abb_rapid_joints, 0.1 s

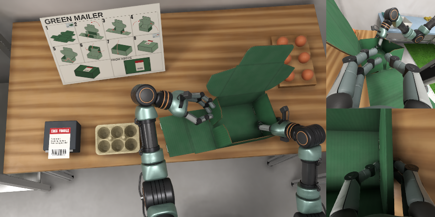R joints 19 0 103 22 -94 90, 592 -152 25, 43 37 -82, 19 -93 -31, 5, tips 0 -8 143, 12 14 146, -12 13 146. L joints 54 6 59 78 -112 22, 606 78 214, -19 -90 -38, -98 18 7, 10, tips 0 17 145, 12 -15 147, -12 -4 146. Torso joints 620. Base. Camera 296 260 1322, 29 -3 -96, -9 -100 0
T_ROB_R: MoveAbsJ [19.3,0.3,102.8,22.0,-93.7,90.2], vmax, fine, tool0;
T_ROB_R: g_MoveTo 4.5;
T_ROB_R: Set_thumb [0.0,-8.1,142.6];
T_ROB_R: Set_index [11.5,14.2,146.3];
T_ROB_R: Set_middle [-11.5,12.8,146.2];
T_ROB_L: MoveAbsJ [54.3,5.9,59.2,77.7,-111.9,21.7], vmax, fine, tool0;
T_ROB_L: g_MoveTo 9.7;
T_ROB_L: Set_thumb [0.0,17.5,145.5];
T_ROB_L: Set_index [11.5,-15.1,146.7];
T_ROB_L: Set_middle [-11.5,-3.6,146.4];
Set_torso [620.1];
Set_base [0.0,0.0,0.0];

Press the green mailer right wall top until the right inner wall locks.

T_ROB_R: MoveAbsJ [19.2,0.4,102.9,22.2,-93.5,90.2], vmax, fine, tool0;
T_ROB_R: g_MoveTo 0.0;
T_ROB_R: Set_thumb [0.0,-0.9,139.5];
T_ROB_R: Set_index [11.5,5.9,142.5];
T_ROB_R: Set_middle [-11.5,6.3,144.0];
T_ROB_L: g_MoveTo 3.2;
T_ROB_L: Set_thumb [0.0,12.5,145.5];
T_ROB_L: Set_index [11.5,-10.1,146.7];
T_ROB_L: Set_middle [-11.5,-3.9,146.6];
